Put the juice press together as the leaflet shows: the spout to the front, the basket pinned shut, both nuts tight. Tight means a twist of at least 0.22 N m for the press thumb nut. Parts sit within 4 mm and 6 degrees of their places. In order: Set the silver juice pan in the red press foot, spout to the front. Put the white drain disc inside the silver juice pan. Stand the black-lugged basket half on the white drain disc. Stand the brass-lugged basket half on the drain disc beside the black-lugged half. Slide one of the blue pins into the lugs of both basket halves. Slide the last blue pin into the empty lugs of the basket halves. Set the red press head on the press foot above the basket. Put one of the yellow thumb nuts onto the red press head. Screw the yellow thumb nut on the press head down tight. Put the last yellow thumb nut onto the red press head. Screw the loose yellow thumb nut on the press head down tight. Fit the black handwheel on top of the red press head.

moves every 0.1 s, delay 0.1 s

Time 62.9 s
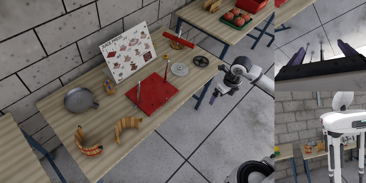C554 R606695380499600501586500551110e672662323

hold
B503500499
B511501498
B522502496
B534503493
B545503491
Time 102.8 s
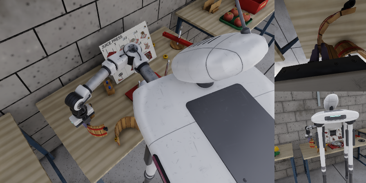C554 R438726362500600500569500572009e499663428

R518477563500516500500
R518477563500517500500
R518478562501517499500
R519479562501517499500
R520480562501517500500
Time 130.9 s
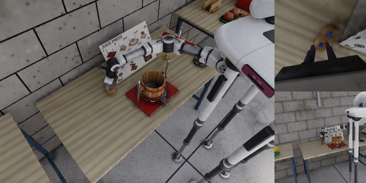C554 R454754443476597506526500597034e550690477

R500509500
R500504500
hold
hold
R500500500500500500466
hold
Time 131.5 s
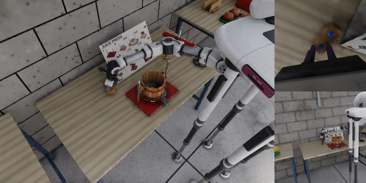C554 R454758443476597506526501597034e550693476

hold
hold
hold
hold
R500499500
R500496500
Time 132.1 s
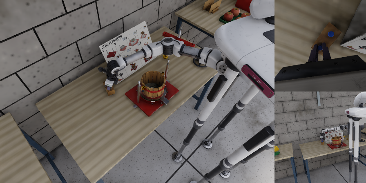C554 R454758443476597506526501597015e550693476

R500492500
R500485500
R501478500
R504471501500499500500
R509466502500497500500
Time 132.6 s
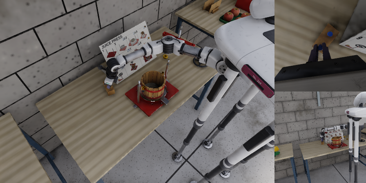C554 R455753443476597506526501597015e551690477

R518463503500495499500
R528462504500492499500
R539461506500490499500
R547460507500488499500e532485534
R551459508500486499500
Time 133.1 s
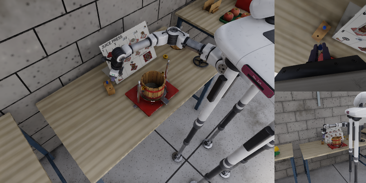C554 R466734445476597504515500599015e558681487

R552460506500486499500
R551465499499486499500
R549471489499486499500
R546480476500486499500
R544488465500486499500
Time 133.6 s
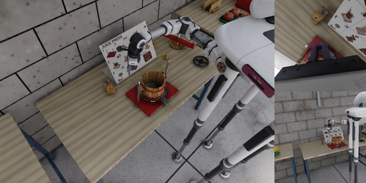C554 R492715446475597498491500600015e576674502

R538498460500487499500e501503501
R531505462500489499500
R522510469499492499500
R515511479499495500500
R508510490500497500500
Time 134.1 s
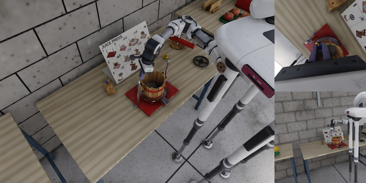C554 R509714428477597494471499596015e577674503

R503508497
hold
hold
hold
hold
hold
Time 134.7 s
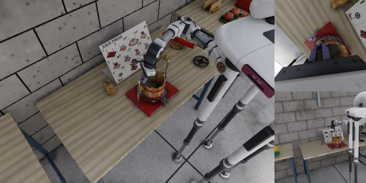C554 R512717426477597493469499595015e576675503

R500501499
R500503499
R501505498
R501506498
R501506499
R500506500
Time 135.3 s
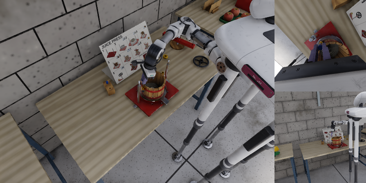C554 R512719425477597493469499595015e576676502

R500506500
R500507500
R500506500
R500506500
R501506500
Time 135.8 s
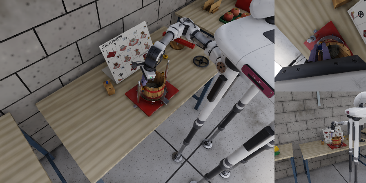C554 R512722425477597493469499595015e576677503

R501506500
R500506500
R499506500
R500506500
R500506500
